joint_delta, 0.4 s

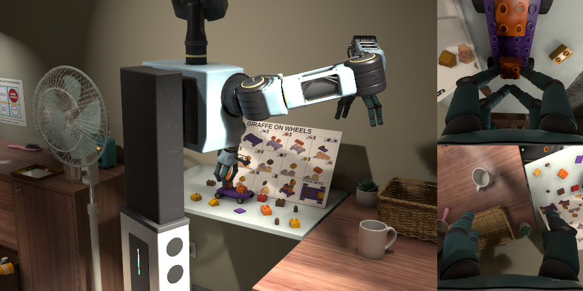R joints 113 52 -99 94 -76 98 132, 491 -256 388, 0 0 -100, 0 100 0, 112, tips 19 -66 131, 19 66 131, -19 66 131, -19 -66 131. L joints 81 51 -119 107 -112 71 -97, 388 273 64, -5 24 -97, -95 -31 -2, 25, tips 18 20 130, 19 -20 131, -19 -5 130, -19 5 130. Torso joints 764. Base. Camera -842 -1188 721, 61 75 -26, 77 -64 0

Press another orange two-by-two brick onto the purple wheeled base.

L489489497486496493502485t500475489i500540476m500533474r500467474 B500500500
